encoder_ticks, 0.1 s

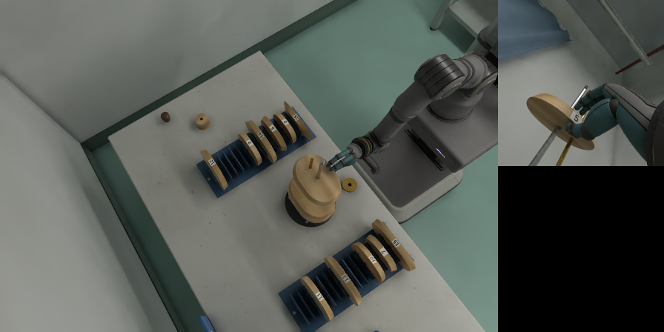R joints -1 44 -4 127 -1 -113 2, 543 -3 254, 99 0 -10, 10 2 99, 26, tips 14 18 104, 18 57 105, 4 57 105. Torso joints 484. Base. Camera 896 233 1302, -15 -33 -93, -84 54 -6
2039,2550,2000,3495,2035,767,2073,26,14,18,104,18,57,105,4,57,105,484,0,0,2048

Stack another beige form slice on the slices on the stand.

2041,2616,2008,3477,2043,803,2074,25,13,21,105,18,57,105,4,58,105,484,0,0,2048
